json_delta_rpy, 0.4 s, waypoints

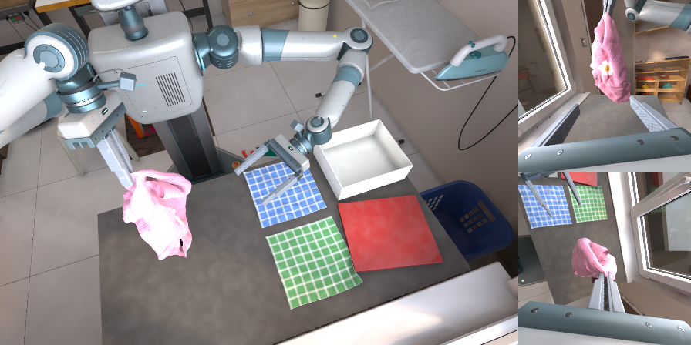R 547 -52 522, 34 0 -94, 89 -32 33, 5. L 506 205 281, 35 -92 -21, -94 -35 0, 119. Base. Camera 948 153 1048, -53 9 -85, 28 96 -7

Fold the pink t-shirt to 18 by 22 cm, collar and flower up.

{"right": {"position": {"x": 6.2, "y": -1.2, "z": 3.2}, "rotation": {"roll": 5.8, "pitch": 0.9, "yaw": -15.8}, "grip": 0.03}, "left": {"position": {"x": -1.4, "y": -11.8, "z": -13.6}, "rotation": {"roll": -0.1, "pitch": 0.0, "yaw": 1.9}, "grip": 0.87}, "base": {"forward": 0.1, "left": 0.3, "turn_left": 0.0}}
